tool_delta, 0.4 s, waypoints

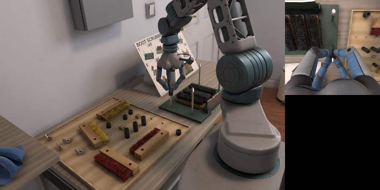R 86 464 924, -1 100 -2, -100 -1 -6, 14, tips 0 -16 157, 18 0 157, 0 17 157, -15 0 156. Base. Camera 584, -4 47 88, 100 8 0

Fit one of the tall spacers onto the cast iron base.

R499499558500499500486t500511495i482500491m501482490r515500492
